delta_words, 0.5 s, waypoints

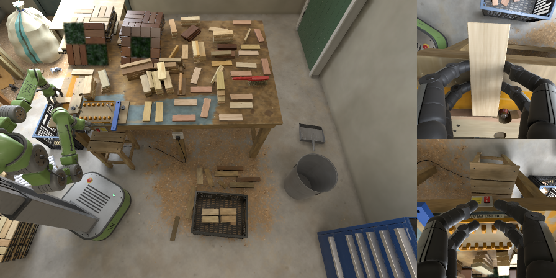R -761 1252 701, -1 97 26, -100 0 -3, 23, tips 18 -20 147, 18 19 147, -18 20 147, -18 -20 147. L -1056 1326 973, 0 100 0, -8 0 100, 43, tips 19 30 146, 18 -30 146, -18 -30 146, -18 29 146. Base. Camera 2091, 1 89 45, 100 -2 0

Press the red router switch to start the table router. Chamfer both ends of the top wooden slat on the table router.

R left 6 up 28 away 16 ccw 8 tipright 3 open 5t500498500i500503500m500502500r500498500 L left 1 away 36 tipaway 0 close 15t500473490i500537485m500539484r500462484
